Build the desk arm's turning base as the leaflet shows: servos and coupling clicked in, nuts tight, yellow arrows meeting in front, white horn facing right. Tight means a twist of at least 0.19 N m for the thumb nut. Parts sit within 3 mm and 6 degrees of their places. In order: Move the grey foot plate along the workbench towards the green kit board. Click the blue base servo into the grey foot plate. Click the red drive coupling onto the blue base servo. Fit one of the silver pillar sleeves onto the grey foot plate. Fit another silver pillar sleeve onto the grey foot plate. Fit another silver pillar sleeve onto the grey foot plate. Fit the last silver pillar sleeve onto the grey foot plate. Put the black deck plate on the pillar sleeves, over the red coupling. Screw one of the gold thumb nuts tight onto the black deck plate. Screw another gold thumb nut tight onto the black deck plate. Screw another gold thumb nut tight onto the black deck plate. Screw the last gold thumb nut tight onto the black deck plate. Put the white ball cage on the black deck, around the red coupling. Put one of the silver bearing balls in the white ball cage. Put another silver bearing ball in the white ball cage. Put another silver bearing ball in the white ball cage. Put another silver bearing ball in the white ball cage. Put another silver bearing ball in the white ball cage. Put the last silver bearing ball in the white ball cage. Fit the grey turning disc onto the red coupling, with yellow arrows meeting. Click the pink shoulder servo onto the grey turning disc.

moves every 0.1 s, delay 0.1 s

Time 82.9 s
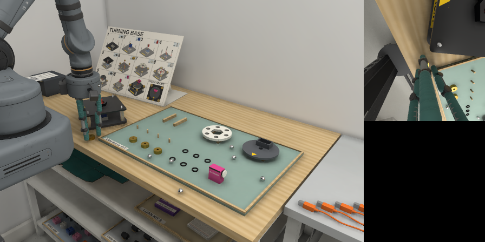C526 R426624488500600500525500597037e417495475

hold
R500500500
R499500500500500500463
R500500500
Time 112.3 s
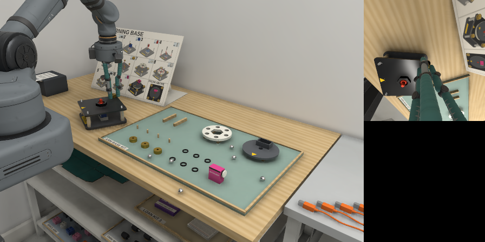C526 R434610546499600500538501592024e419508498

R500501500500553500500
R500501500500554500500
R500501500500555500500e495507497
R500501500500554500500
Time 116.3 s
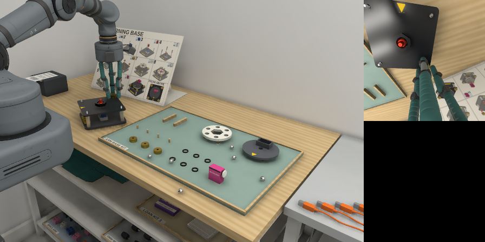C526 R434610546499600500405499530032e413523494

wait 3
R499502500500477500500
R499502500500453500500
R501502500500443499500
R501502500500443500500e501497501
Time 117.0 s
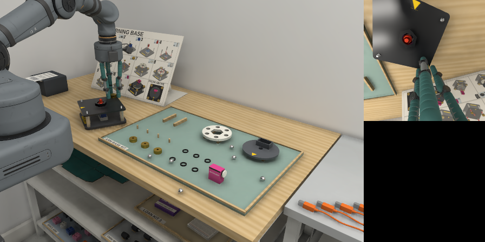C526 R433610546499600500401499488033e413520494

R502502500500442500500
R502502500501442500500
R501502501501443500500
R503502501501443499500
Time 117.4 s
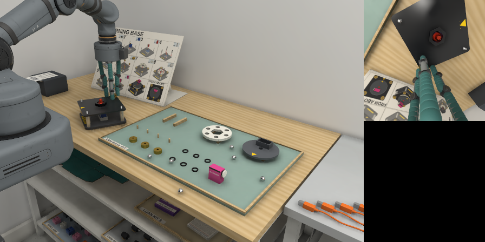C526 R433610546499600500442499418033e414518495

R502502502500442500500
R501502499500443500500
R502502501501443500500e501497499
R501502502501442500500
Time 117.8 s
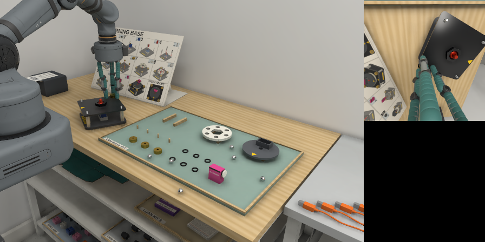C526 R433610546499600500522500402033e415515496

R502502500500443499500
R502500500500447499500
R502491500500463499500
R502481498500481500500
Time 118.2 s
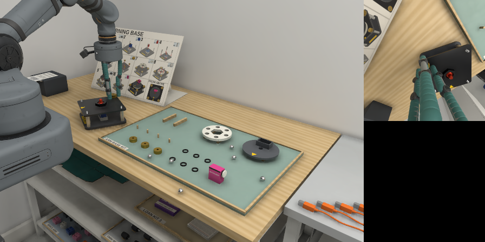C526 R434610546499600499585500447033e416512496

R506473487500488500500
R512474473500486500504
R517485461500485500500
R520498454500484500500e505482472
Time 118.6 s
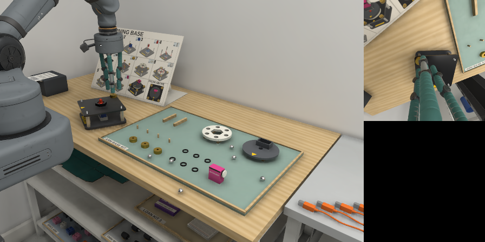C526 R437600539500600500594500466037e417502487

R522506451499484500500
R522507451499484500500
R522508451499485500500
R522508451499485500500
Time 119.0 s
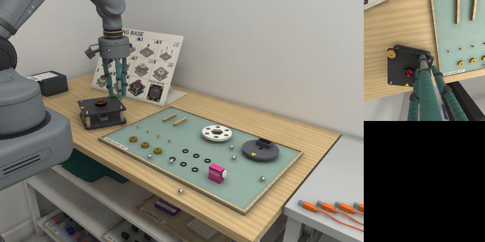C526 R447602518500600501599501489037e420495475

R521507451499484500500
R521507451498484499500
R521510452498484499500
R520513455499485500500e515500482
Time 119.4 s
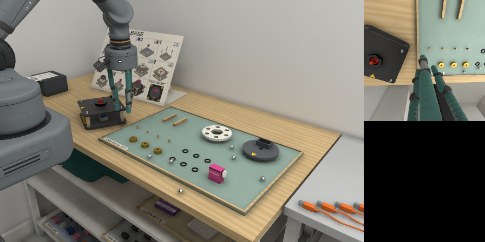C526 R456605497500600501599500513037e426492466

R517519463499485500500e516506486
R512522474499485500500
R505520487499488500500
R502516496499493499500
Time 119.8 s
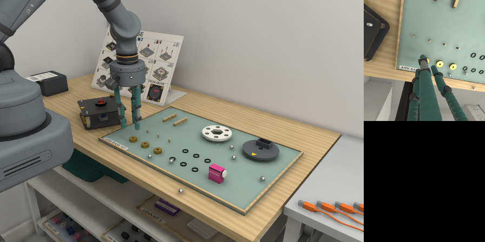C526 R462613483499600501594500535037e432495462

R500508499499497499500
hold
R500500500
hold
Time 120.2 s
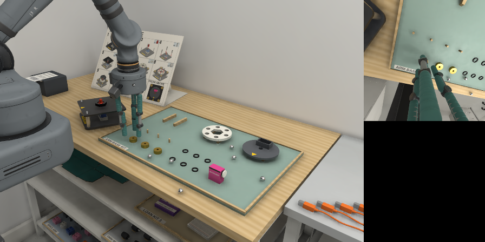C526 R462616482500600500592500539037e433496463

hold
hold
R500508501
R500515501
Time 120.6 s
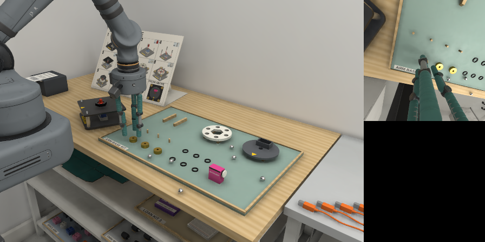C526 R462617482500600500592500539037e434497463

R499516501
R499512500
R500506500
hold
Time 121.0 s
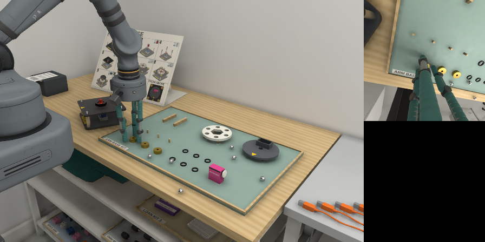C526 R462623483500600500592500539037e436500465

hold
R500500500500500500463
hold
hold
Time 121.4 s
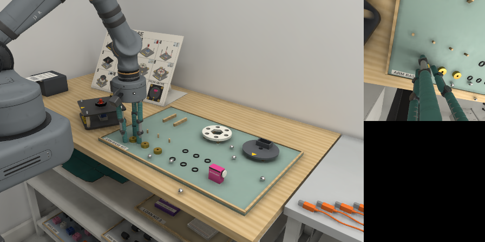C526 R462623483500600500592500539035e436500465

hold
hold
hold
hold
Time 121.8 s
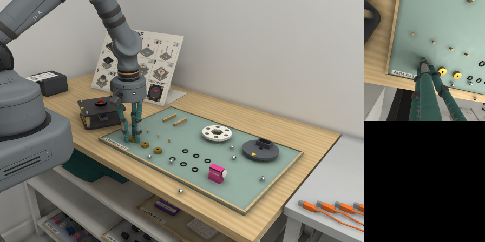C526 R462623483500600500592500539024e436500465

hold
R500498500500499500500
R500490500500495500500
R499479501500490500500
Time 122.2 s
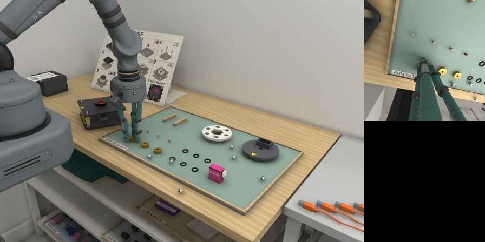C526 R462622483500600500592500540024e435499464

R494468505500486500500
R488463511500484500500
R477469521499483501500
R467480530499483501500
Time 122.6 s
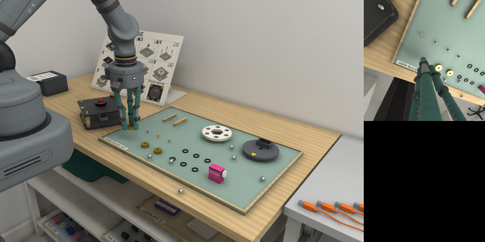C526 R458608486501600501581499558024e426490463

R463488535500483500500
R461491536500483500500e473501512
R461492536500482501500e475502512
R461492536501482501500e478502513
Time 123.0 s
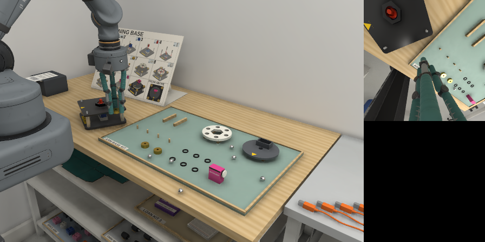C526 R442603501500600499564501577024e415490468

R462492536501483501500e479503513
R462492536501483500500
R461492535501483500500
R462493535501483501500
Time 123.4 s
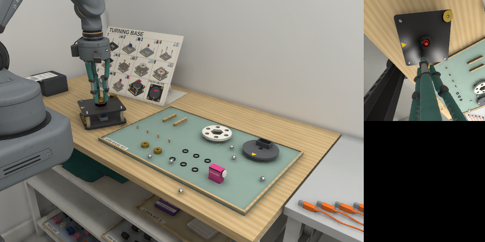C526 R426600516500600499541500591024e405491474

R463495536501483501500
R465499534500483501500
R471508527500483501500
R480517518501483501500
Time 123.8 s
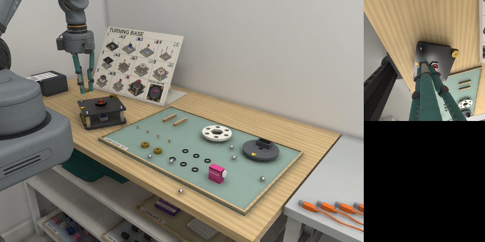C526 R410598530500600499517501599024e399496483

R491519509502487501500
R498515503501492500500
R501507500501497500500
R501502500
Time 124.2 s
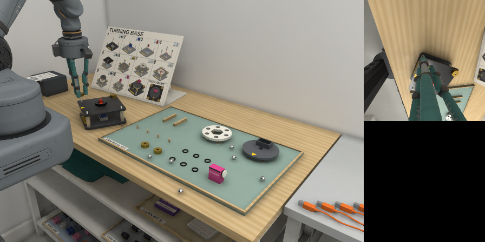C526 R407605534500600499500501600024e398499486

hold
hold
R501503498
R502506497e499506499
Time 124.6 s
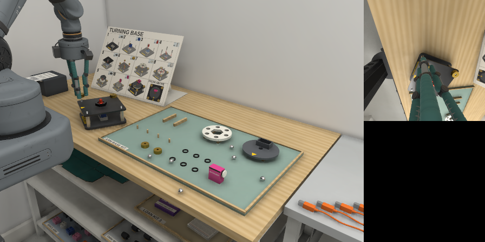C526 R407606534500600500500500600024e398499486

R501506498e500504501
R500504500e500503502
R500505501
R500506500
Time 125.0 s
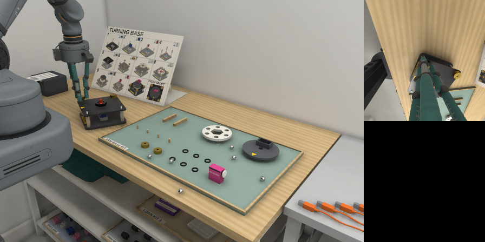C526 R407608533499600500500500600024e398501487

R500504499
hold
hold
R500501500500522500505
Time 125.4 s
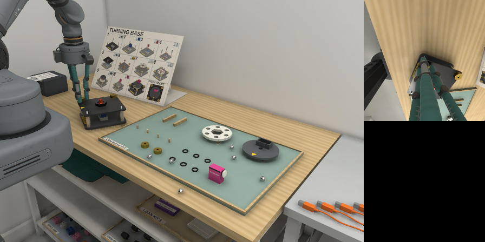C526 R407609533499600500500500600024e398501487

R500501500500545500500
R500501500500555500500
R500501500500556501500
R500501500500555501500e498507497
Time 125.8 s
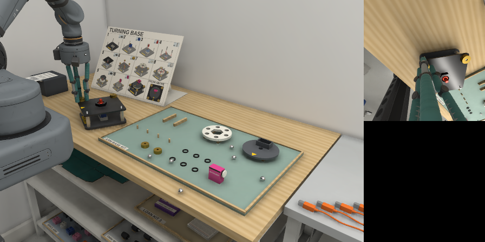C526 R407609533500600500567500574024e398502486

R500501500500555501500
R500501500500555500500
R500501500500555500500
R500501500500555500500
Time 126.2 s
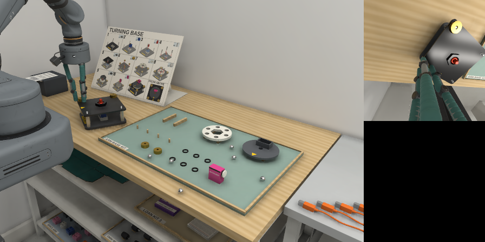C526 R407609533500600500600500501024e397504485

R500501500500555501500
R500501500500556501500e498508495
R500501500500555500500
R500501499500555500500
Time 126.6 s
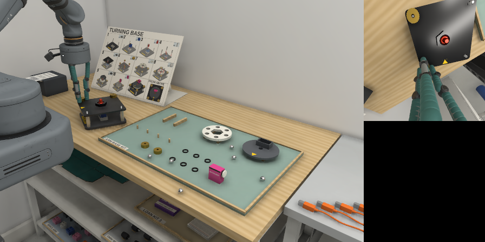C526 R407609533499600500569500427024e396507484

R500501499500555500500
R500501499500555500500e500498500
R500501499500555500500
R500501499500555500500
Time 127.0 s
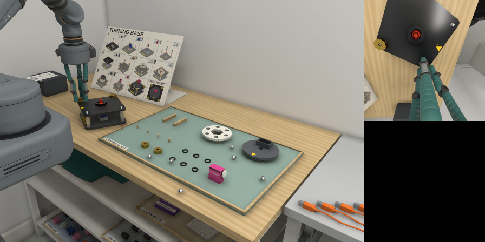C526 R407609533499600500494500400024e396507484

R500501499500555500500
R500501499500555501500
R500501499500555501500e501501500
R500501499500555500500e501497503
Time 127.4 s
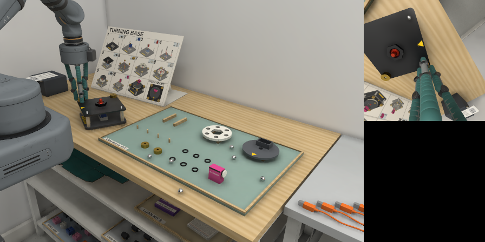C526 R407609533499600500422500437024e396508483

R500501499500555500500
R500501499500556501500
R500501499500548501510
R500501499499510500509
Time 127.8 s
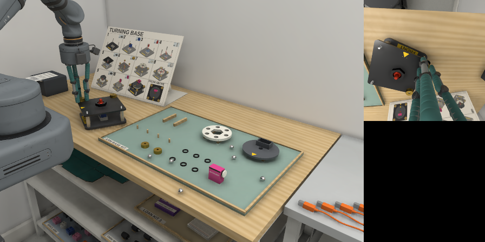C526 R407609533499600501400499510024e396508483

R500501499499468500500
R500500501500448500500
R500500501501444500500
R500500501501444500500e501497500
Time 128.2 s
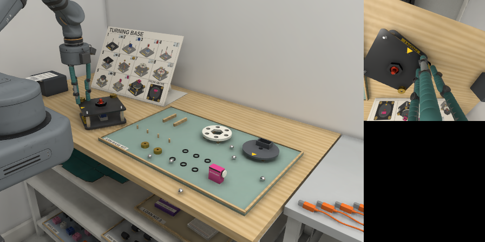C526 R407609533499600500413499451033e396506484

R500500500500444500500
R500500500500445499500
R501500500500445500500
R500500500500444500500
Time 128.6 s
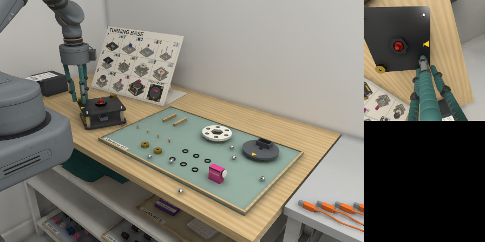C526 R407609533499600500478500403033e397504485

R500500500500444500500
R499500500500445500500e501498502
R500499501500445500500
R500500500500445500500
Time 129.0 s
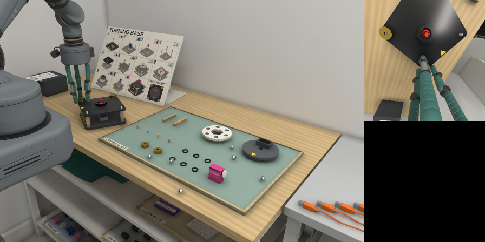C526 R407609533499600500557500418033e398503486

R500500500500445500500
R500500500500445500500
R500500500500445500500
R500500500500444500500e502498501
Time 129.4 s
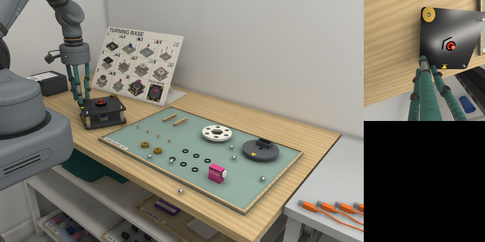C526 R407609533499600500599501486033e399500487

R500500500500444500500
R500500500500445500500
R500500500500445499500
R500500500500445499500
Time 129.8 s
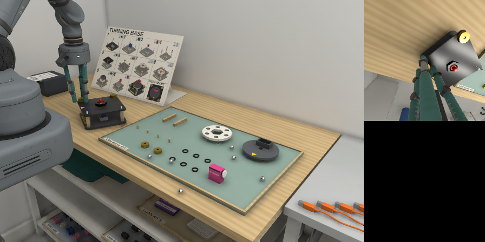C526 R407609533499600500577500563033e400499488

R500500500500444500500
R500500500499445500500e502499502
R501500500500445500500
R499500500500444500500
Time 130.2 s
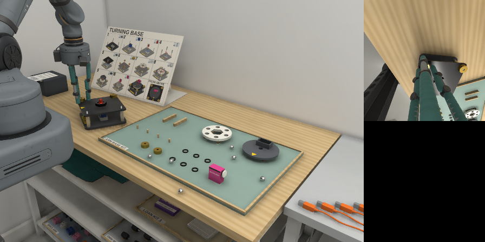C526 R407609533499600500506500600033e401498489

R500500500500444500500
R501500500500445500500
R500500500500449500486
R499500500500466500500
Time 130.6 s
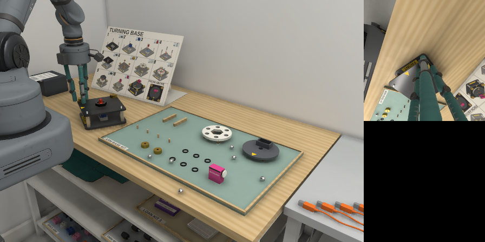C526 R407609533499600500432499573033e403496490

R500500500500485500500
R500500500500496500500
hold
hold
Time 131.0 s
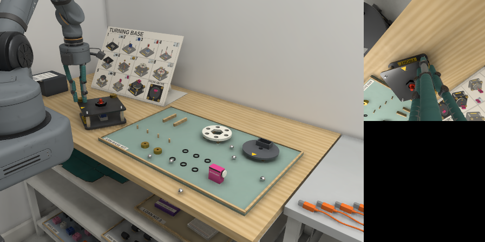C526 R407609533499600500422500563024e403496491

hold
hold
R500500500500522500500
R500500500500545500500e494504496
R500500500500554500500
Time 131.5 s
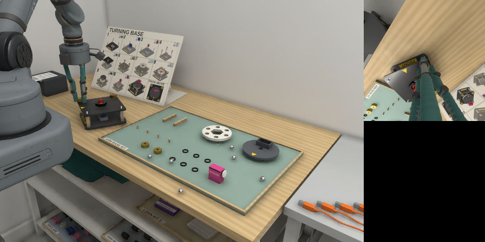C526 R407609533499600500446500584024e402497490

R500500500500555500500
R500500500500555501500
R500500500500554501500
R500500500500554500500
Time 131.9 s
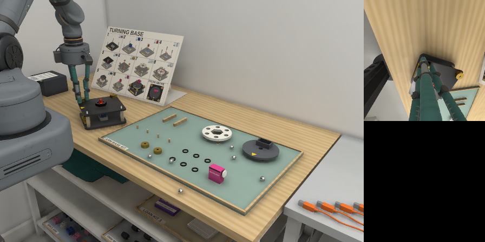C526 R407610533499600500524500597024e401498489

R500500500500554500500
R500499500500555501500
R500499500500555501500e496506495
R500499500500555500500
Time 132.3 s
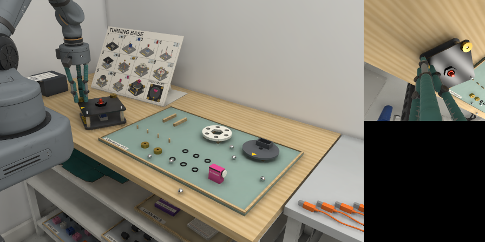C526 R407610533499600499587501549024e400500488

R500499500500554500500
R500499500500554500500
R500499500501554500500
R500499500501555500500
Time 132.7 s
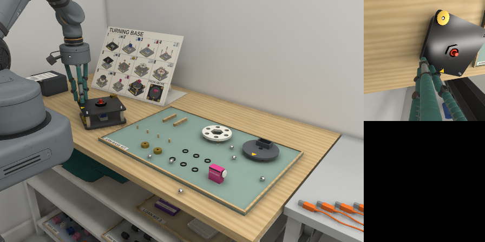C526 R407610533499600500596501470024e398502487

R500499500500555500500
R500499500500555500500
R500499500500554500500
R500499499500554500500
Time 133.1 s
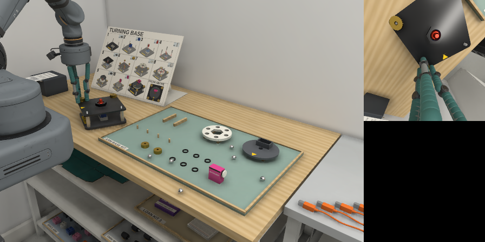C526 R407610533500600500544500410024e398503486

R500499499500555500500e496506494
R500499499500555500500
R500499499501554500500
R500499499500554500500
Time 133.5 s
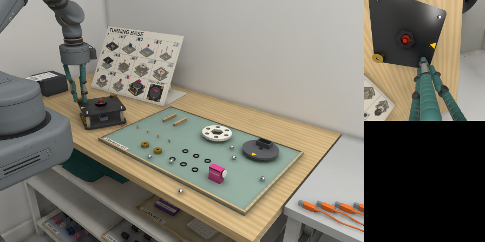C526 R407610533500600500465500406024e396505485

R500499499500554501500
R500499499500555500500
R500499499500555500500
R500499499500555500500
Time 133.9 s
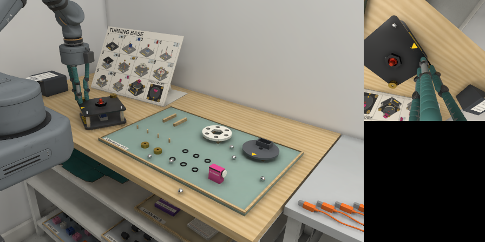C526 R407610533499600500408500461024e396506484

R500499499500547500510
R500499499500509500509e499504499
R500499500500468500500
R500500500500448500500
